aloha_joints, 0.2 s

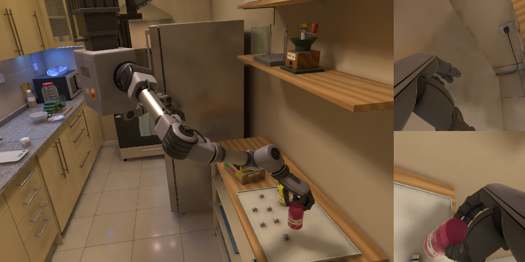R joints -20 64 79 29 -45 69, 358 -742 1047, 0 -1 -100, 55 -84 1, 40, tips 14 19 124, 23 75 126, 5 74 125, -12 42 56, -28 39 51. L joints 21 19 73 22 -58 -7, 592 425 1005, 0 0 -100, -100 0 0, 96, tips 15 12 123, 26 -105 124, 5 -106 125, -16 -106 122, -40 -102 103. Torso joints 675. Base. Camera -394 -1203 1699, 54 75 -38, 80 -60 -6
[0.373, 0.340, 1.269, 0.388, -1.016, -0.117, 1.00, 0.015, 0.012, 0.123, 0.026, -0.105, 0.124, 0.005, -0.106, 0.125, -0.016, -0.106, 0.122, -0.040, -0.102, 0.103, -0.354, 1.112, 1.383, 0.500, -0.778, 1.210, 0.42, 0.014, 0.019, 0.124, 0.023, 0.075, 0.126, 0.005, 0.074, 0.125, -0.012, 0.042, 0.056, -0.028, 0.039, 0.051, 0.675, 0.000, 0.000, 0.000]

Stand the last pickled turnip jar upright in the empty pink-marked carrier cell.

[0.372, 0.339, 1.270, 0.386, -1.015, -0.116, 1.00, 0.015, 0.012, 0.123, 0.026, -0.105, 0.124, 0.005, -0.106, 0.125, -0.016, -0.106, 0.122, -0.040, -0.102, 0.103, -0.392, 1.119, 1.537, 0.466, -0.826, 1.236, 0.27, 0.019, 0.059, 0.110, 0.021, 0.052, 0.119, 0.005, 0.053, 0.117, -0.012, 0.042, 0.056, -0.028, 0.040, 0.051, 0.675, 0.000, 0.000, 0.000]
